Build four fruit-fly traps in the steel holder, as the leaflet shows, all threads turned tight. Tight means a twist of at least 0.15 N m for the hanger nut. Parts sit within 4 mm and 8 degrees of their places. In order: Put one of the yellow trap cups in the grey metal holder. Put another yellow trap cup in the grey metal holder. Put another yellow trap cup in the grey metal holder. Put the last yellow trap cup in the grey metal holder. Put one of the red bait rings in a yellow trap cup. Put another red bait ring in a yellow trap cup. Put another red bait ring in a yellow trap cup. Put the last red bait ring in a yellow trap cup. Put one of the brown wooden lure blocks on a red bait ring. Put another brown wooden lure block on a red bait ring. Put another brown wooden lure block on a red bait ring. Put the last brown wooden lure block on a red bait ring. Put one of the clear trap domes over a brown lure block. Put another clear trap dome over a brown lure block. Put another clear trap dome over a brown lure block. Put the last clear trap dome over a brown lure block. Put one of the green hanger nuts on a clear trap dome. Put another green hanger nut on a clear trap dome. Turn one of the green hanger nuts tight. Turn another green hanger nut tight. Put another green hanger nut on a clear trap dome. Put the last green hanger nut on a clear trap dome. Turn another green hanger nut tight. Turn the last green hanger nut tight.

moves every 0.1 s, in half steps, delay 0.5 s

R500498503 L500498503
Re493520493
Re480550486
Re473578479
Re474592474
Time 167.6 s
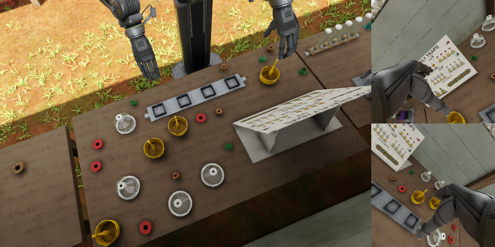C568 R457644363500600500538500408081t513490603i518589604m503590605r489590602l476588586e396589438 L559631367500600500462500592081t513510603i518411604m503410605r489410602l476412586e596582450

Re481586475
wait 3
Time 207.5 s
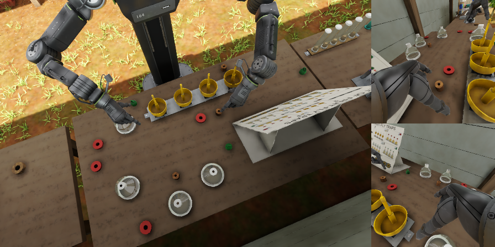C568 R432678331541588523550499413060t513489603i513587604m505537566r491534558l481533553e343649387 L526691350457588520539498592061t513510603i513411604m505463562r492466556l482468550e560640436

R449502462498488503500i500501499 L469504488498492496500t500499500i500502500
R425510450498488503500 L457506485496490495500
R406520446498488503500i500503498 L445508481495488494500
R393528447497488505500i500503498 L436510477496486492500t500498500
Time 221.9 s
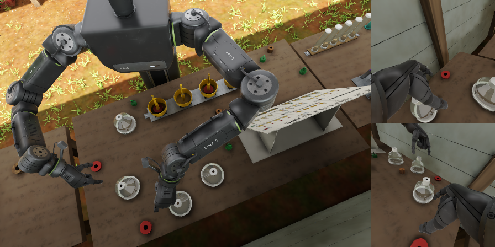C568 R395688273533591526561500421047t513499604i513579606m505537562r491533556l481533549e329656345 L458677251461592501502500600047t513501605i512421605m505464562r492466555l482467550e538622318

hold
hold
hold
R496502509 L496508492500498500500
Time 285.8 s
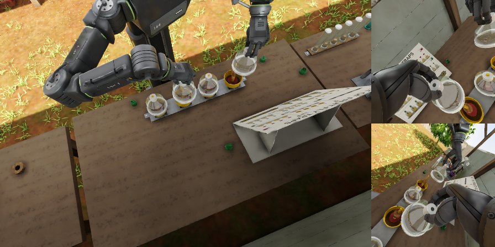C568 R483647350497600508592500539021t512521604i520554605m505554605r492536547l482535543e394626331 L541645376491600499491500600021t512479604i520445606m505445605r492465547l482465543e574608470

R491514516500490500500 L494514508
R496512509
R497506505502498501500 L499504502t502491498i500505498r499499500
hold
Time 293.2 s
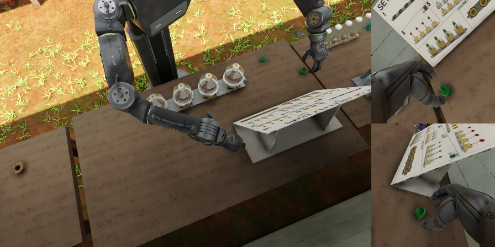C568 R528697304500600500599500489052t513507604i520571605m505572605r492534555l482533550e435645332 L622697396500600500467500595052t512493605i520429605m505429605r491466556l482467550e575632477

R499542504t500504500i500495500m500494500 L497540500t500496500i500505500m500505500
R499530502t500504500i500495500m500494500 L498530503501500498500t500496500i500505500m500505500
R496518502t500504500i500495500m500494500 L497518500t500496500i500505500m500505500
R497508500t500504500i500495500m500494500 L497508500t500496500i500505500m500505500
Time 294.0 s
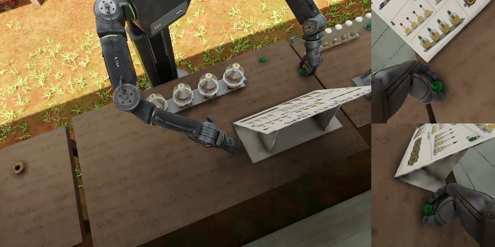C568 R528708305500600500599500489028t513517605i520558605m505557606r492534555l482533550e437650334 L622708396500600500468500595028t513483605i520442605m505442605r491466556l482467550e574637475

Rt500505499i500499500m500497499 Lt500492498i500502499m500503498r500500499l501500499
Rt501512498i499498499m500494498r500500499l501501498 Lt501489497i499503499m500504498r500500497l501500498
Rt502510498i499499499m500495498r500500497 Lt501490498
R497496500i499497499 L497496500i499505499l501500498
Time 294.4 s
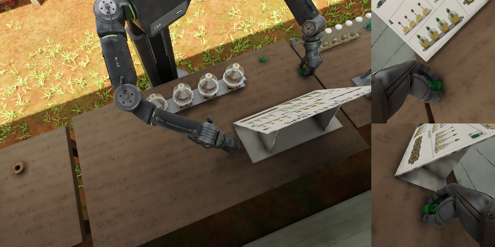C568 R528708305500600500599500489023t512518605i520553606m505554606r492534555l482533550e437650334 L622708396500600500468500595022t513481605i520446606m505446606r491466556l482467550e574637474

R496486502m500495498l500500498 L494484501m500505498r500500498l501500498
R495472504500498500500r500500498l500500498 L488472499500498500500r500500498
R491460509500490500500t500509498r500500498 L471460497500494500500r500500498l500500498
R487456515500482500500r500500498l500500498 L450456492500492500500e505458521
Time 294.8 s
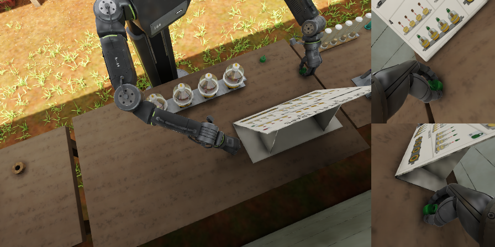C568 R528708305500600500599500489021t513520605i520554605m505553606r492534554l482533549e437650334 L622708396500600500468500595021t513479604i520445605m505445605r491467553l482467548e574637474

R477468526498472499500i500496499 L421462484500486500500r500500498l500500498
R472480537500464500500r500501498l500501498 L396472478500482500500
R465490546500460500500m500494498e472500495 L379480474500478500500
R464490555500458500500t499510498e473498493 L371482471499476502500r500499498l500499499
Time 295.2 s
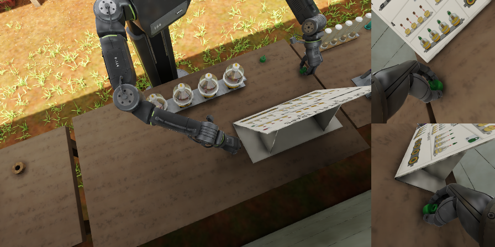C568 R528705305500600500600500491021t514520604i520554605m505553606r492534551l482534547e436649333 L621705396500600500466500594021t513479604i520445605m505446605r492467551l483467546e575635476

R462490561500456500500i499495499r499501499l500501499e469498495 L374480470497476500500
R464486565502458501500e471498497 L377478470497476500500
R464482565502460501500t501510498r500501499l500500499 L387478472497478500500
R466480562502466501500 L398482475499478502500
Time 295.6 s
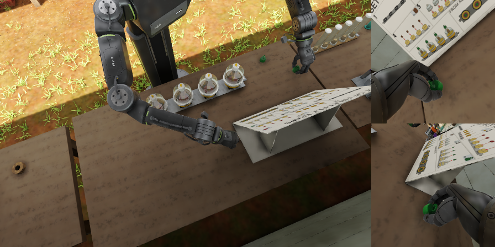C568 R523700312500600499599500513021t513520604i520553605m505553606r492534549l482534544e432648332 L603699392500600501456499590021t513479604i520445605m505446605r492467549l482467544e575628480

R470478560502470501500 L414486479500482500500
R475478553503476500500 L432490482500484500500
R481480541501482498500 L450494487
R487484530500488500500 L465498490500492500500
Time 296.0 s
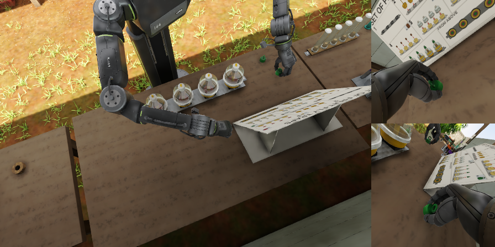C568 R518698321500600499594500533021t512520604i520553606m505553606r491535548l482535544e426648331 L585697388500600500446500584021t513479604i520445605m505446605r492466548l482466544e575628479

Rr499501499 L479498495
R496494509
hold
hold
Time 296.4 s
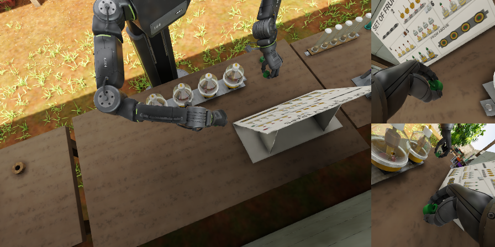C568 R514695330500600500588500547021t513520604i520553606m505553606r492535548l482535543e422647331 L572695385500600500438500578021t513479604i520445605m505446605r492466548l482466544e575629474

hold
hold
hold
L500500503
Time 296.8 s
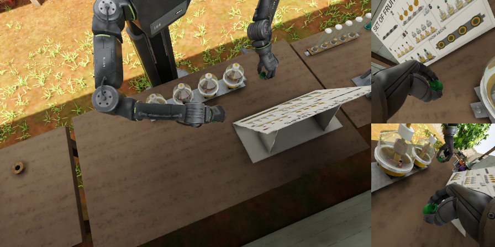C568 R513694332500600499587500550021t513520604i520553606m505553606r491536547l482535543e421647331 L570695384500600500436500577021t513479604i520445605m505446605r492466548l482466544e575629473

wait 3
L499498502
R499492502e503490500 L499490502e500492497
R499478502e503476500 L499478502e500478497
R499460502e503460500 L499460502e500462497
R498444503e503450500 L499444502e500450497
R498434503e503444500 L499434502e501442498
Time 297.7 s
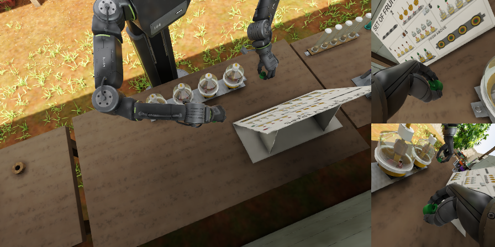C568 R513694332500600500587500550021t513520604i520553606m505553606r491536547l482535543e421647331 L570695384500600500436500577021t513479604i520445605m505446605r492466548l482466544e575629473

R497434500e503444500 L497434500e501442498
R497440500e503446500 L497440500e500446497
R499446502e503448500 L499446502e500448497
R499450502e504450501 L499450502e500450497
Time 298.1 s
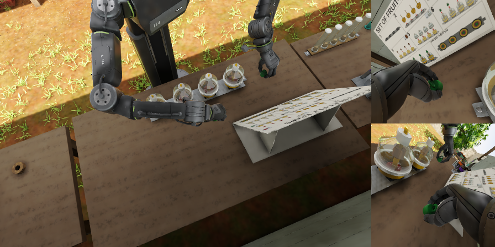C568 R513687332500600499587500550021t513520604i520553606m505553606r491536547l482535543e421641330 L570688384500600500436500577021t513479604i520445605m506446605r492466548l482466544e575624473

R499448502e504450501 L499448502e500448497
R499448502e504450501 L499448502e500450497
R499448502e504450501 L499448502e500450497
R499450502e504450501 L499450502e500450497
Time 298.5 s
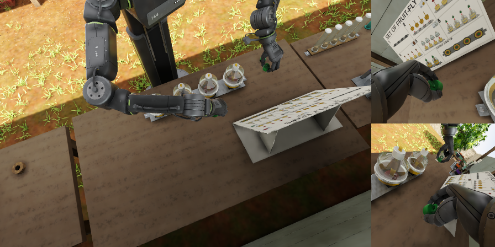C568 R513678332500600499587500550021t513520604i520553606m505553606r491536547l482535543e421632330 L570679384500600500436500577021t513479604i520445605m506446605r492466548l482466544e575615473

R499460502e503454502 L499460502e499454494
R499474502e503468502 L497474500e499468494
L497488500
R497496500
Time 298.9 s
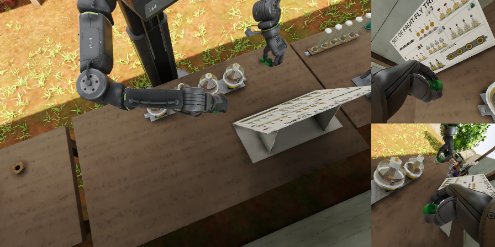C568 R513669332500600499587500550021t513520604i520553606m505553606r491536547l482535543e421623330 L570670384500600500436500577021t513479604i520445605m506446605r492466548l482466544e575606473

L499498502
hold
hold
B499502497
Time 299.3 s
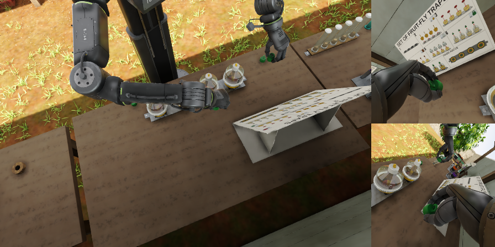C568 R513664332500600500587500550021t513520604i520553606m505553606r491536547l482535543e421617331 L570665384500600500436500577021t513479604i520445605m505446605r492466548l482466544e575600473

B493508487
B485517471
B477527455
Lt500491498i500505498m500504499r500499499l500499499 B472535443
B469540436
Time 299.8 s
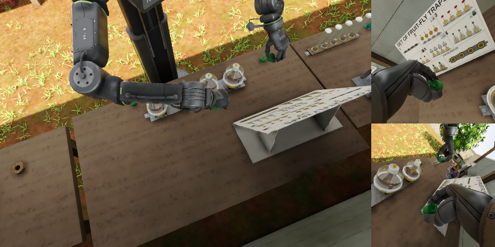C568 R512664332500600500587500549021t513520604i520553606m505553606r491536547l482535543e421617331 L570666384500600500437500578021t513479604i520445605m505446605r492466548l482466544e575600473

B469540435
B471537439
R502502497 B475532448
Li499505499m499504499r500499500 B481523462
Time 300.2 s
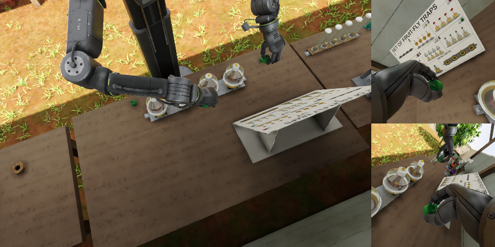C568 R499664338500600500592500538021t513520604i520553606m505553606r491536547l482535543e408617349 L563665383501600500447500585021t513479604i520446605m506446605r492466548l482466543e580600471

B490513479
hold
hold
hold
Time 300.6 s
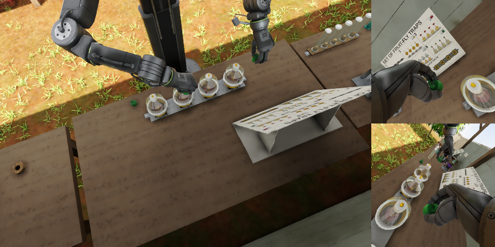C568 R482664353500600499598500519021t513520604i520553606m505553606r491536547l482535543e395617378 L553665384500600500465500594021t512479604i520446605m506445605r492465547l482465543e585600466

hold
hold
hold
hold
